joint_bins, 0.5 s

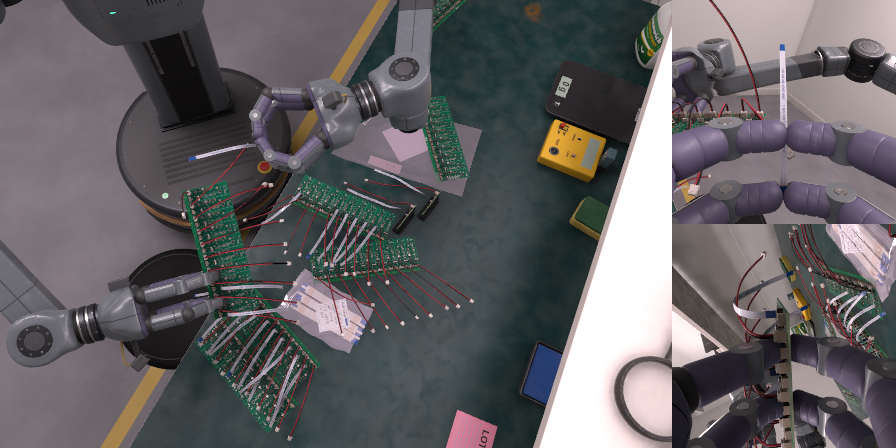R joints 95 35 -120 65 19 64 -88, 763 1 174, -1 99 -14, -41 -13 -90, 0, tips 21 -7 174, 22 9 175, -22 10 174, -22 -6 174. L joints 59 73 -60 101 -20 64 -155, 582 135 281, 2 -99 -16, -95 -7 31, 0, tips 22 9 155, 22 -7 155, -22 -10 155, -22 10 155. Torso joints 439. Camera 1043 115 1006, -36 13 -92, 32 95 1

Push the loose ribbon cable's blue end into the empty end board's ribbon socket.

120 97 132 113 137 112 127 0 128 128 128 128 128 128 128 128 128 128 128 128 120 126 131 128 144 138 116 1 128 127 128 128 129 128 128 128 128 128 128 128 127
